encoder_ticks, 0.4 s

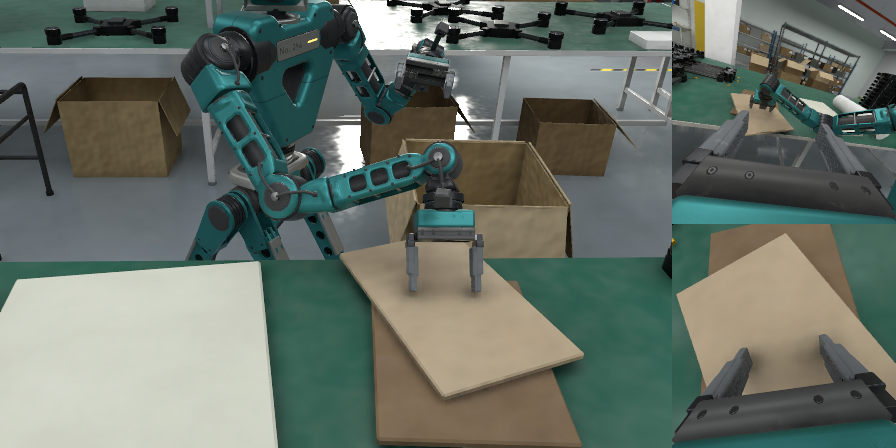R joints 45 14 -27 77 -8 -103 -111, 598 -290 44, 33 -51 -79, -84 -54 0, 94. L joints 7 33 0 140 -91 56 -18, 361 84 244, 38 -92 -7, -91 -39 13, 94. Torso joints 141. Camera 886 -1087 635, -46 73 -50, 84 54 1
2558,2203,1743,2928,1963,877,787,94,2126,2427,2045,3639,1007,2689,1840,94,141

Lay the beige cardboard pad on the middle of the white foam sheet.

2517,2181,1705,3014,1943,841,811,94,2128,2427,2044,3638,1006,2689,1842,94,141
